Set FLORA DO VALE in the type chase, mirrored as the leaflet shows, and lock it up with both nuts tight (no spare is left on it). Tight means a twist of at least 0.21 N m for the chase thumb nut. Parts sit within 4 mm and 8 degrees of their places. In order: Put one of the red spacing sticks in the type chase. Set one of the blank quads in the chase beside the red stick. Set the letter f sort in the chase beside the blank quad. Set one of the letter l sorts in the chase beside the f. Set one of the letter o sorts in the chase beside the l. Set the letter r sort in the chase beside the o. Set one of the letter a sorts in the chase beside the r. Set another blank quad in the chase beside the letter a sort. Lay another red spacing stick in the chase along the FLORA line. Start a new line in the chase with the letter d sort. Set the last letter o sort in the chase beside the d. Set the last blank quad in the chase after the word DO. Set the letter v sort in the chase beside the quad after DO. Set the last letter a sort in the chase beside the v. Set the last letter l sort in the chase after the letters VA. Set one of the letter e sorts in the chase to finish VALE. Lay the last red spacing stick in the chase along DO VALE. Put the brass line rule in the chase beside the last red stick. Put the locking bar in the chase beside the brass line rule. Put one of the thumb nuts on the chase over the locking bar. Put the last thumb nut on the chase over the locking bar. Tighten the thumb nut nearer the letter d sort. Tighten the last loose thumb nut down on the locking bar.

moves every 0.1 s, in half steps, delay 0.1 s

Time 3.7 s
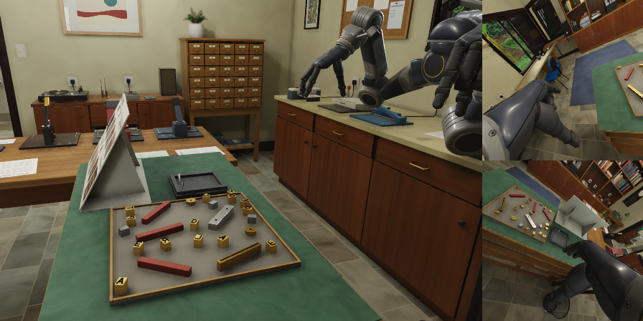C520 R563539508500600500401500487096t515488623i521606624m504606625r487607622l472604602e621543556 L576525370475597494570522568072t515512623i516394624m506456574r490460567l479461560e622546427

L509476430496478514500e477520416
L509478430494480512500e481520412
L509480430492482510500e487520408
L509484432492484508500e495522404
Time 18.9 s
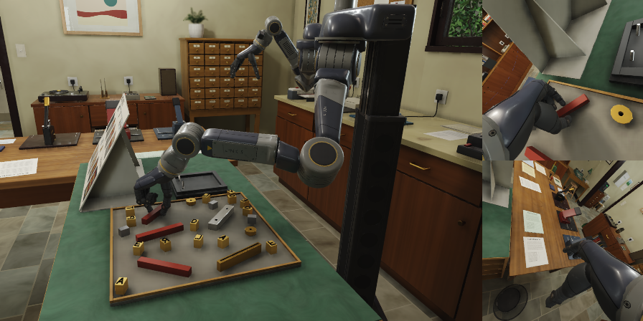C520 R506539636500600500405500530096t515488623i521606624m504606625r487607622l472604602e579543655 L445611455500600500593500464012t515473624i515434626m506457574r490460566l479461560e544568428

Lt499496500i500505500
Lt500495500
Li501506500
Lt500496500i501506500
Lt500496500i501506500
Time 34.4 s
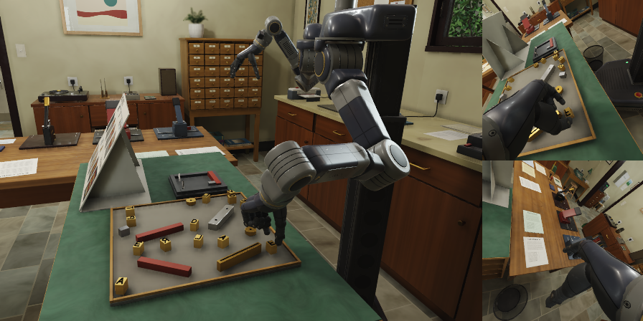C520 R506539636500600501405500530096t515488623i521606624m504606625r487607622l472604602e578543655 L518604413515599508546500411017t515476624i515430626m507457574r490460566l478461560e578568427

Le516476483
hold
hold
hold
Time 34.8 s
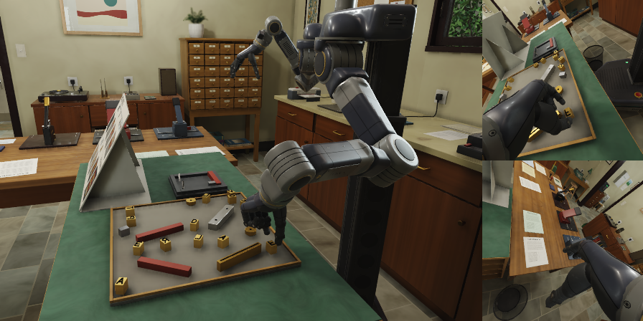C520 R506539636500600500405500530096t515488623i521606624m504606625r487607622l472604602e578543655 L518604413515599508546500411017t515476624i515430626m507457574r490460566l478461560e581564425

L502506500
L502512500500498500500
L502520500e502500500
L502524500500498500500
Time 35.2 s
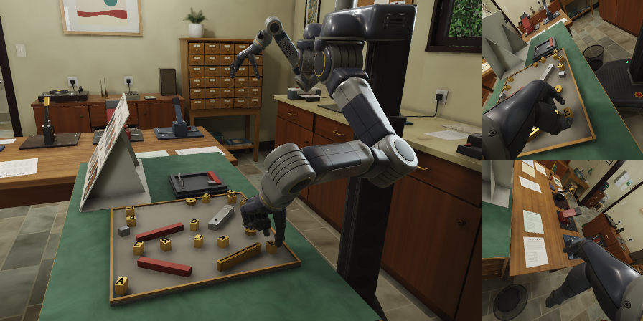C520 R506539636500600500405500530096t515488623i521606624m504606625r487607622l472604602e578543655 L518605413515598508547500412017t515476624i515430626m507457574r490460566l478461560e581565425

L502516500
L500506500
hold
hold
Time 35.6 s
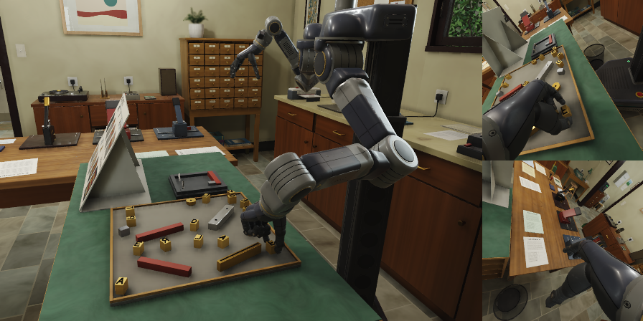C520 R506539636500600501405500530096t515488623i521606624m504606625r487607622l472604602e578543655 L518609413515598508548500412017t515476624i515430626m507457574r490460566l478461560e581565426

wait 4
L502500502
hold
hold
hold
Lt500495500i500506500
hold
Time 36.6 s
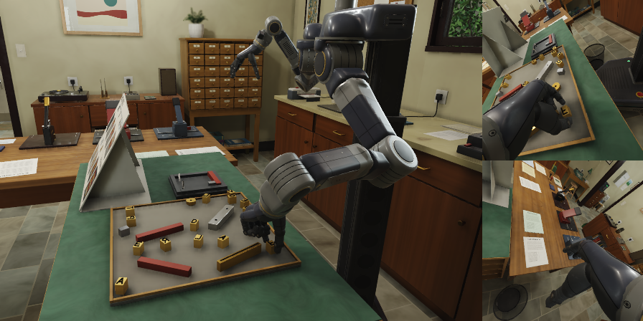C520 R506539636500600501405500530096t515488623i521606624m504606625r487607622l472604602e578543655 L517609413515598508548500412017t515476624i515430626m507457574r490460566l478461560e581565426

Lt500495500i500506500
Lt500495500i500506500
L502498500t500501500i500506500
Lt500497499i500504499
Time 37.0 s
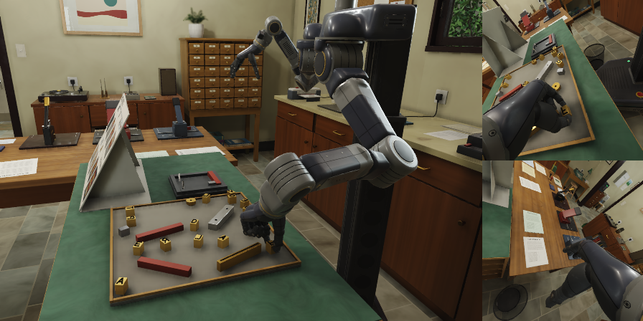C520 R506539636500600501405500530096t515488623i521606624m504606625r487607622l472604602e578543655 L517609413515598508548500412010t515471625i515436626m507457574r490460566l478461560e581565426

Lt500491498i501509497m500500499r500500498l501500498
Lt501484495i502512495m500500497r500500497
L502494500t501484495i502513495l501500497
L502484500t502483495i503514495m500500497r500500497
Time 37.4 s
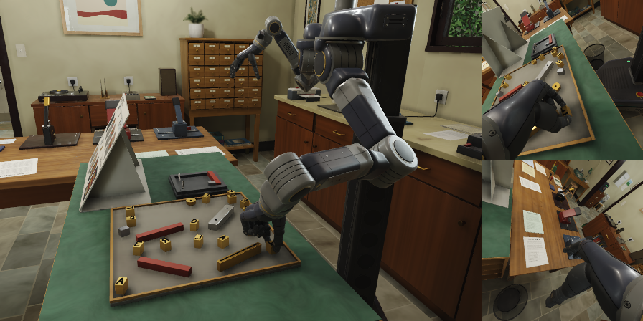C520 R506539636500600501405500530096t515488623i521606624m504606625r487607622l472604602e578543655 L517609413515598508548500412008t515471625i515439625m507456573r490460564l479461558e581565426

L502468500t502485496m500500497r500500497l500500498
L502448502500498500500i502515495m500500497l500500498
L494446517500492498500m500500497r500500497l500500498
L482462543498480498500e497526522
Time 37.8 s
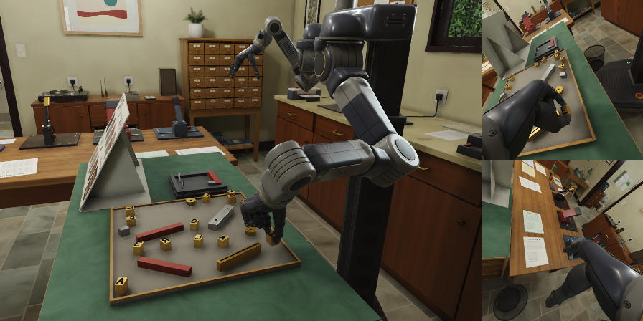C520 R506539636500600501405500530096t515488623i521606624m504606625r487607622l472604602e578543655 L517602413515598508548500412007t515470624i516438625m507456569r490460561l479461555e581564425

L469480575497468497500m500500497r500499497l500499498e487562557
L456492603495456497500e479580583
L447498619495448495500e477576593
L445500625495444495500m500499497r500499498l500499498e477564595
